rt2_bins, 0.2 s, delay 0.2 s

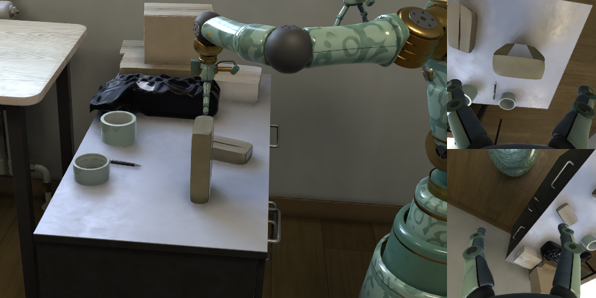R 354 54 969, 0 0 -100, 0 100 0, 83, tips 0 -50 96, 0 49 97. L 344 456 855, 0 0 -100, -84 54 0, 83, tips 0 68 84, 0 -68 84. Camera -876 1205 1502, 74 -48 -47, -53 -85 5

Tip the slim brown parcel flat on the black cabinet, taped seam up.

0 128 128 128 128 128 128 0 128 128 128 128 128 128 128 128 128 128 128 128 0 128 128 128 128 128 128
